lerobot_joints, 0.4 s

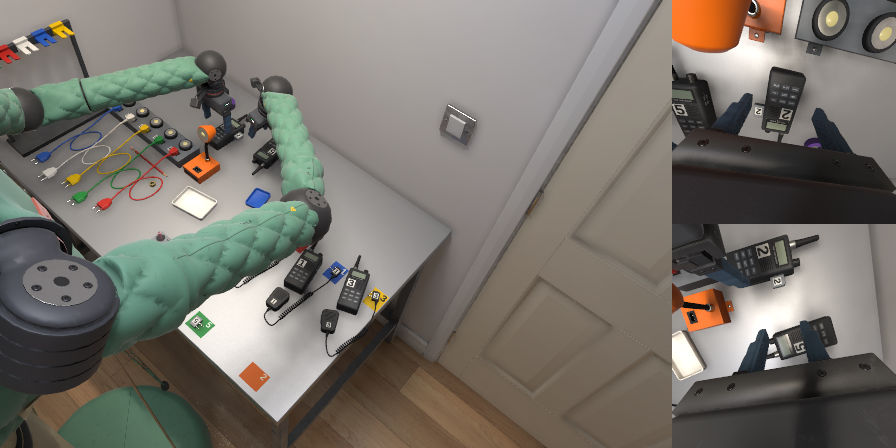R joints 61 -1 -80 57 -107 64 -39, 841 289 114, -2 38 -92, 100 4 0, 44. L joints 29 40 -33 86 -133 93 24, 787 421 86, -1 0 -100, -4 100 0, 84. Torso joints 890. Base. Camera 84 -633 1256, 47 36 -80, 69 -72 9
{"right_j1.pos": 60.6, "right_j2.pos": -1.4, "right_j3.pos": -79.9, "right_j4.pos": 56.8, "right_j5.pos": -106.6, "right_j6.pos": 64.1, "right_j7.pos": -38.8, "right_grip.pos": 40, "left_j1.pos": 28.9, "left_j2.pos": 40.3, "left_j3.pos": -32.9, "left_j4.pos": 86.2, "left_j5.pos": -132.7, "left_j6.pos": 92.9, "left_j7.pos": 23.9, "left_grip.pos": 76, "t1.pos": 889.9, "forward.pos": 0.0, "left.pos": 0.0, "turn_left.pos": 0.0}

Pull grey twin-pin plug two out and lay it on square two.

{"right_j1.pos": 60.6, "right_j2.pos": -1.4, "right_j3.pos": -79.9, "right_j4.pos": 56.8, "right_j5.pos": -106.5, "right_j6.pos": 64.1, "right_j7.pos": -38.8, "right_grip.pos": 40, "left_j1.pos": 28.6, "left_j2.pos": 39.9, "left_j3.pos": -33.4, "left_j4.pos": 85.1, "left_j5.pos": -133.0, "left_j6.pos": 91.7, "left_j7.pos": 23.5, "left_grip.pos": 72, "t1.pos": 889.9, "forward.pos": 0.0, "left.pos": 0.0, "turn_left.pos": 0.0}
